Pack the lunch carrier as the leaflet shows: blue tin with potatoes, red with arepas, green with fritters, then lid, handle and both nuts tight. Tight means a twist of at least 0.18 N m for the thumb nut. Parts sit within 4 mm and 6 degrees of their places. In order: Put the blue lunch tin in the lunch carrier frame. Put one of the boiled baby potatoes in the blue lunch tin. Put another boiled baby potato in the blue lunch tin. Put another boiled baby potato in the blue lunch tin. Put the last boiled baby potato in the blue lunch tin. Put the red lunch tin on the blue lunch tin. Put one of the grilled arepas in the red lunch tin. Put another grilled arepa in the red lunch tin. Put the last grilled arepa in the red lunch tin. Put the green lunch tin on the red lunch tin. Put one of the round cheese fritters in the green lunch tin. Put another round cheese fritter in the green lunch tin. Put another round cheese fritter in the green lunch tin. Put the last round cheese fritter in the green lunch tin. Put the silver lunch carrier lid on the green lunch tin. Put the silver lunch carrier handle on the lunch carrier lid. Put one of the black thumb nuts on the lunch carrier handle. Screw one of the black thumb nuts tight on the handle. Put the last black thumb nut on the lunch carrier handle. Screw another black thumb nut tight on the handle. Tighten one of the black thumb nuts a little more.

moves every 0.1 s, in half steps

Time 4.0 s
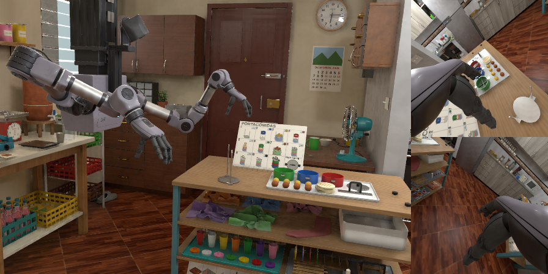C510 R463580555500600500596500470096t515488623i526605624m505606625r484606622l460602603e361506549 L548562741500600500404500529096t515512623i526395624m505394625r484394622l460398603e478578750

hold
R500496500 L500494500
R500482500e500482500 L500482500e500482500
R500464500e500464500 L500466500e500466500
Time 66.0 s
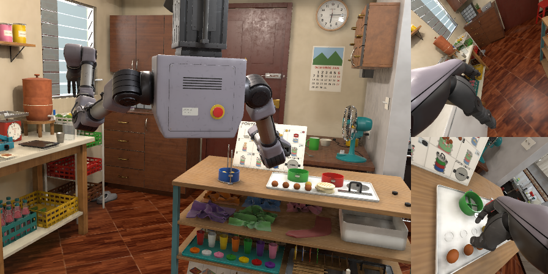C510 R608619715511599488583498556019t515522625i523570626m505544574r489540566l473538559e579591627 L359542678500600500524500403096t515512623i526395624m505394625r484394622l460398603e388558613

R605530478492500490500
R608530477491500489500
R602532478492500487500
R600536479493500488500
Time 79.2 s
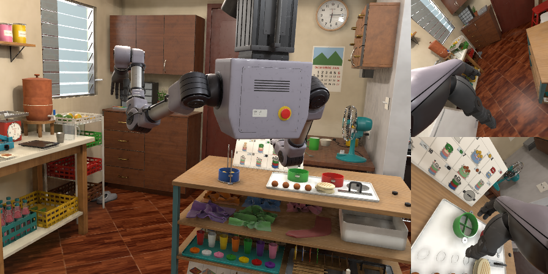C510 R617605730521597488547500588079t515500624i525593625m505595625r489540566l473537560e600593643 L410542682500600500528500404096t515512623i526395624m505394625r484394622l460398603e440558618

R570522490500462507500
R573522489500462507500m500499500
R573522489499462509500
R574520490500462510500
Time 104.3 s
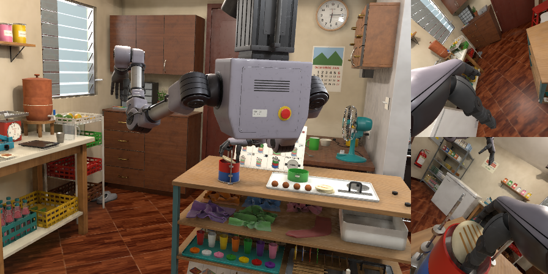C510 R534619728449586496414449494079t516474617i522569626m505568627r489540566l473537560e593581656 L410542682500600500528500404096t515512623i526395624m505394625r484394622l460398603e440558618

R500536500
R500520500
R500508500
hold
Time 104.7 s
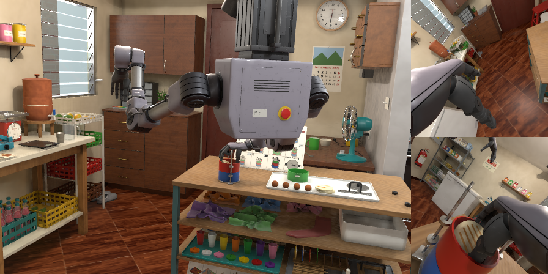C510 R534624728449586496415448494079t516474617i522569626m505568627r489540566l473537560e592580657 L410542682500600500528500404096t515512623i526395624m505394625r484394622l460398603e440558618

hold
Rt500501500i501508500m500508500
Ri501510500m500509500
Ri501510500m500508499
Rt500499500m500510500
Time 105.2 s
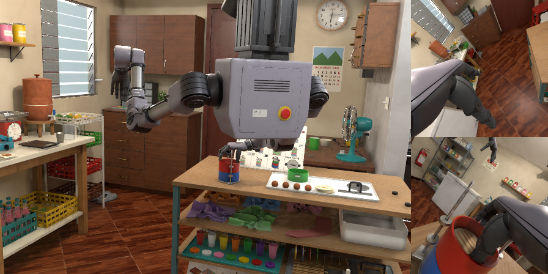C510 R534623728449586496414449494085t516476618i523578626m505573626r489540566l473537560e592580657 L410542682500600500528500404096t515512623i526395624m505394625r484394622l460398603e440558618

Ri500500501m500512501
Rt500499500i500497500m500504501
Rm500497501
Rm500494501
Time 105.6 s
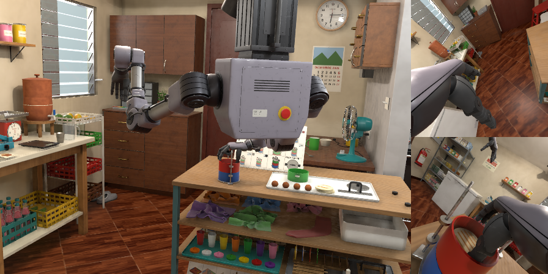C510 R534623728449586496414449494088t516477619i523577627m505581627r489540566l473537560e593580657 L410542682500600500528500404096t515512623i526395624m505394625r484394622l460398603e440558618

Rm500496500
hold
hold
hold
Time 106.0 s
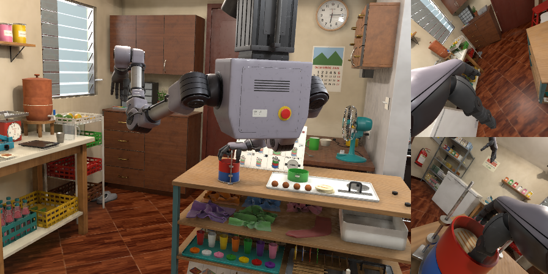C510 R534623728449586496414449494087t516475618i523577626m505577627r489540566l473537560e592580657 L410542682500600500528500404096t515512623i526395624m505394625r484394622l460398603e440558618

hold
R500484500
R500466500
R500462500
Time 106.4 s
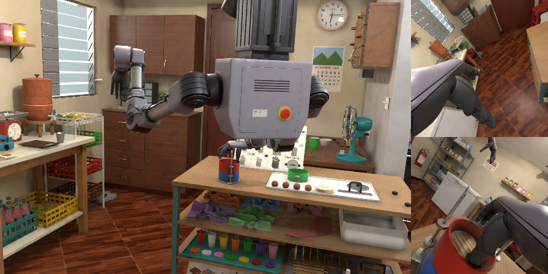C510 R534620728449586496414449494087t516475618i523577626m505577627r489540566l473537560e593581656 L410542682500600500528500404096t515512623i526395624m505394625r484394622l460398603e440558618

R500470500i500501499m500501499
R500484500
Rm500501499
Ri500501500m500501499
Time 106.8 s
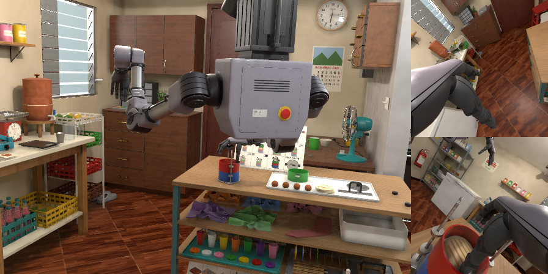C510 R534616728449586496414449494088t516475618i523578626m505578626r489540566l473537560e593581656 L410542682500600500528500404096t515512623i526395624m505394625r484394622l460398603e440558618

Ri500501500
R500500500501500498500t499515506i501515500m500515500
R491504499501500491500t499522507i502519500m500519500
R481510496501500484500t499515506i502517500m500518500
R472514495501498477500t500502501i501511500m500513500
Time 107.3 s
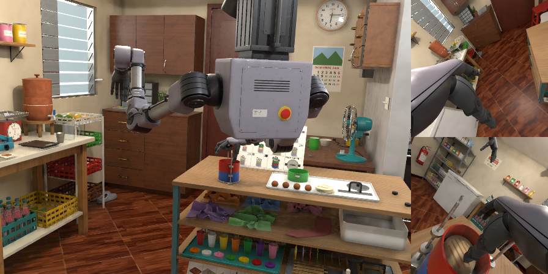C510 R532617728454589497412454493088t515493624i525597626m505597626r489540566l473537560e590581656 L410542682500600500528500404096t515512623i526395624m505394625r484394622l460398603e440558618

R468516493503500471500t500494498i501506499m500510499
R464518492504500466500t500496499i501506499
R464520492502500465500
R463520494502500465500t500499500m500501500
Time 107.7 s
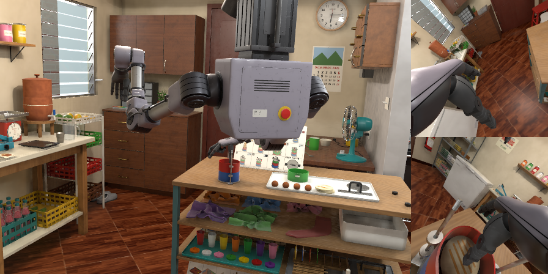C510 R526622726475597498404475493096t515488623i526605624m505606625r489540566l473537560e579579655 L410542682500600500528500404096t515512623i526395624m505394625r484394622l460398603e440558618

R466520493503500468500
R473522494504500473500
R483522496502500482500
R492522497501500491500
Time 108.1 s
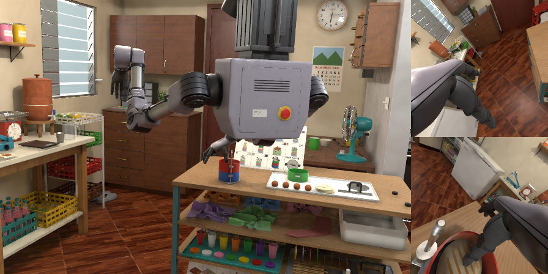C510 R521626725493600499401493492096t515488623i526606624m505607625r489540566l473537560e570574654 L410542682500600500528500404096t515512623i526395624m505394625r484394622l460398603e440558618

R497520498
R500512500
hold
R504504501
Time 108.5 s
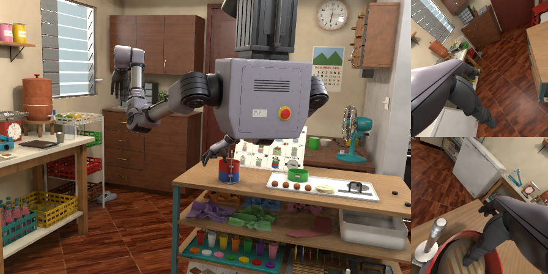C510 R521629725495600499400495492096t515487623i526606624m505607625r489540566l473537560e570574654 L410542682500600500528500404096t515512623i526395624m505394625r484394622l460398603e440558618

R510504500
R516502499t500501500
R517502500
hold
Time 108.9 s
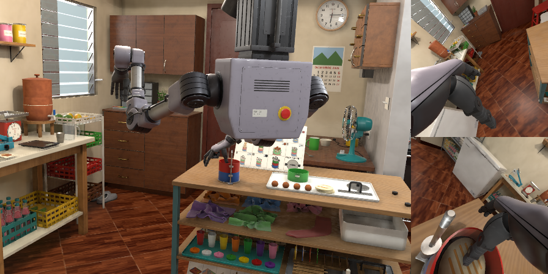C510 R523629725495600499400495492096t515488623i526606624m505607625r489540566l473537560e571575654 L410542682500600500528500404096t515512623i526395624m505394625r484394622l460398603e440558618

hold
R501490498
R503478499
R500474500t500499500
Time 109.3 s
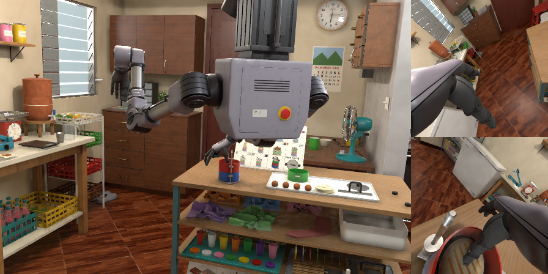C510 R524627725495600499400495492096t515488623i526606624m505607625r489540566l473537560e571575654 L410542682500600500528500404096t515512623i526395624m505394625r484394622l460398603e440558618

R500478500
R500486500
hold
hold
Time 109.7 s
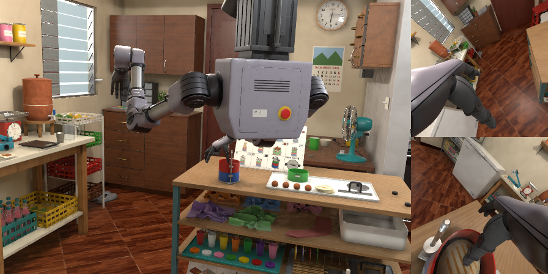C510 R524623725495600499400495492096t515488623i526606624m505607625r489540566l473537560e571575654 L410542682500600500528500404096t515512623i526395624m505394625r484394622l460398603e440558618

hold
R500472500t500504501i499493501m500496500
R500442500t500507501i499491501m500492500
R499412502t500509501i499493501m500490500
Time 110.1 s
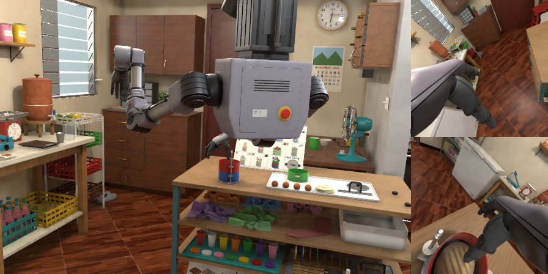C510 R524616725495600499400495493091t515493624i525598625m505601625r489540566l473537560e571575654 L410542682500600500528500404096t515512623i526395624m505394625r484394622l460398603e440558618

R503402499i499494500m500494500
R525410495500502500500t500505500m500495500
R551428489500504500500t500507501i500497500r500500499
R582472483498506499500t500501500m500499500r500500499
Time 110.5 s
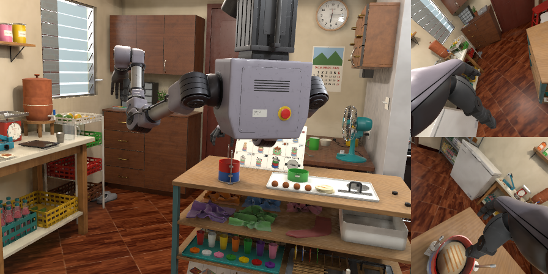C510 R531598724494600501400494495077t515501625i525593625m505595625r489540566l473537560e572575654 L410542682500600500528500404096t515512623i526395624m505394625r484394622l460398603e440558618

R598510480497508501500t500501500m500499500r500499500
R608530477497508501500t500499500r500500501
R611534476500508500500
R610532478500508500500
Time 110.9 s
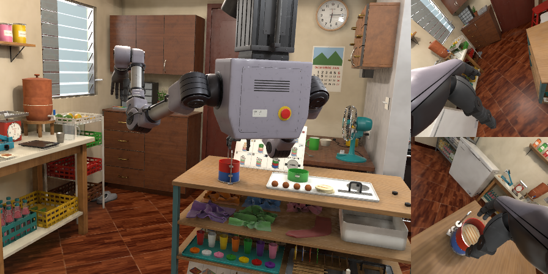C510 R553604719494600501400494501078t515500625i525593626m505594625r489540566l473537560e588586650 L410542682500600500528500404096t515512623i526395624m505394625r484394622l460398603e440558618

R610532478499508502500
R607528479499508502500
R607528479499510502500
R607530479497510501500
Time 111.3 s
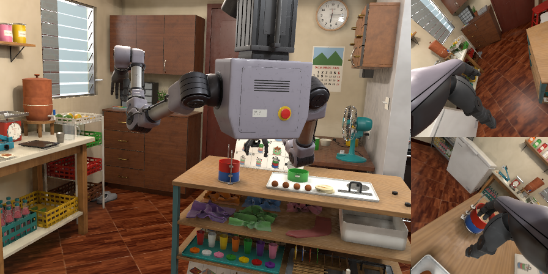C510 R576610714493600501400493507078t515500625i525593626m505594625r489540567l473537560e612593643 L410542682500600500528500404096t515512623i526395624m505394625r484394622l460398603e440558618

R608530477498508499500
R607530479500508500500
R607530479499508502500
R610530478499510502500
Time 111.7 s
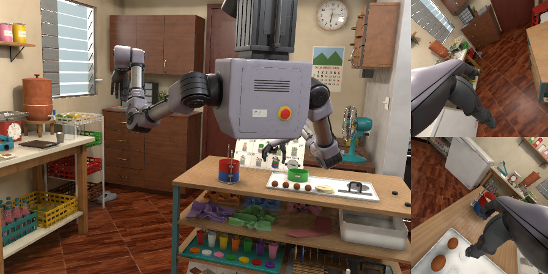C510 R598616710493600501401493513078t515500625i525593626m505594625r489540567l473537560e638590634 L410542682500600500528500404096t515512623i526395624m505394625r484394622l460398603e440558618

R610528478502510501500
R610528478502510501500
R608530480499508502500
R607530479499508502500
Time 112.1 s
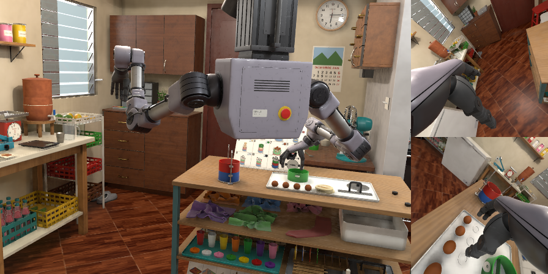C510 R621622705493600501402492520078t515500625i525593626m505594625r489540567l473537560e662578624 L410542682500600500528500404096t515512623i526395624m505394625r484394622l460398603e440558618

R608530477500510500500
R608528477500510500500
R606528480500508500500
R601530480500508500500
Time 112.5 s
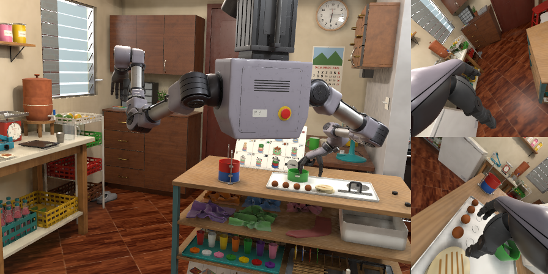C510 R643628700493600502404492526078t515500625i525593626m505594625r489540567l473537560e676562619 L410542682500600500528500404096t515512623i526395624m505394625r484394622l460398603e440558618

R593532481500508500500
R561538486
R525538495500502500500
R504528498
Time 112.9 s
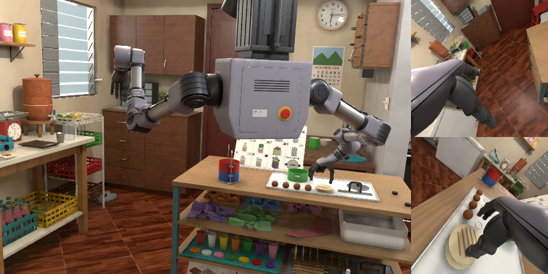C510 R653636698492600502405492529078t515500625i525593626m505594625r489540567l473537560e677561617 L410542682500600500528500404096t515512623i526395624m505394625r484394622l460398603e440558618

hold
hold
hold
Rt500491499i499493500m500493500
Rt501483497i499492500m500490500
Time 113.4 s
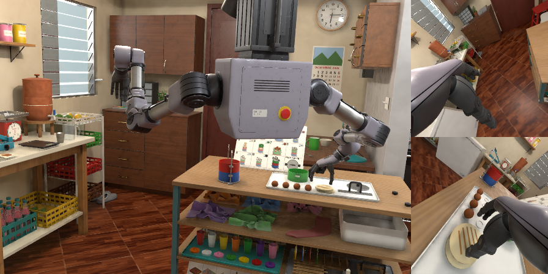C510 R654636698492600502405492529078t515498625i525591626m505592625r489540567l473537560e677562617 L410542682500600500528500404096t515512623i526395624m505394625r484394622l460398603e440558618

Rt501481495i499493500m500492500
Rt501484494
Rt500491496
hold
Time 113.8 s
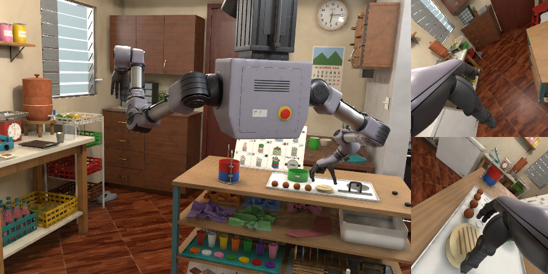C510 R654636698493600502405492529092t516477619i524584626m505584625r489540567l473537560e677562617 L410542682500600500528500404096t515512623i526395624m505394625r484394622l460398603e440558618

hold
hold
hold
R500516500
R500532500502500501500
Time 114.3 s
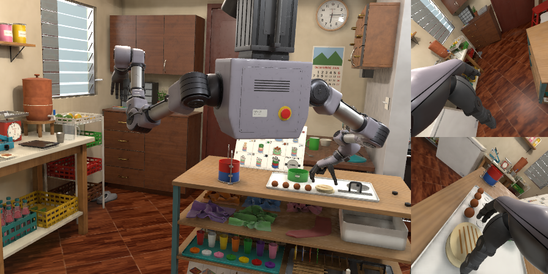C510 R654638698492600502405492529093t516476618i524584626m505584625r489540567l473537560e676563617 L410542682500600500528500404096t515512623i526395624m505394625r484394622l460398603e440558618

R500538500
R502530501
R500516500
hold
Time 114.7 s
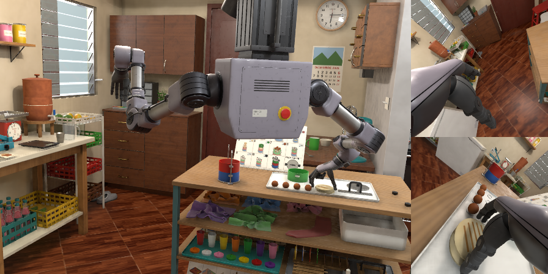C510 R654643698492600503405491529093t516476618i524584626m505584625r489540567l473537560e672569618 L410542682500600500528500404096t515512623i526395624m505394625r484394622l460398603e440558618

hold
hold
Ri499494500m500492500
Ri499490500m500492501
Ri499490500m500492501
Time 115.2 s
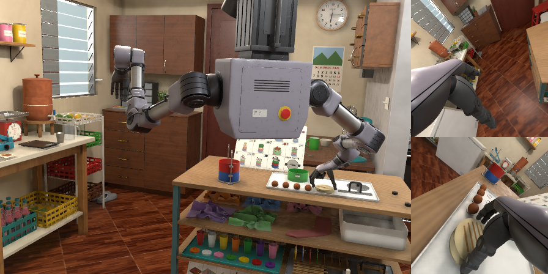C510 R654643698492600503405491529087t516476618i523579626m505578625r489540567l473537560e672569618 L410542682500600500528500404096t515512623i526395624m505394625r484394622l460398603e440558618

Ri499491500m500491500
Rt500501501i499491500m500490500
Rt500504502i499491500m500490499
Rt500507503i499490499m500489498
